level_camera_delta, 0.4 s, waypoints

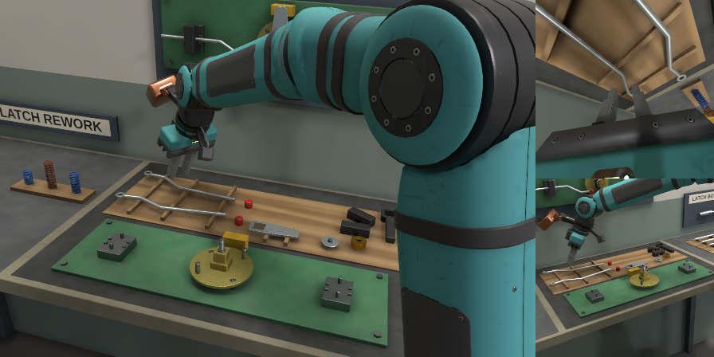R -173 419 860, -28 91 30, -74 0 -68, 26. Camera 480, 2 45 89, 100 -5 0

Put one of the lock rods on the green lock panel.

R488539512500500500500
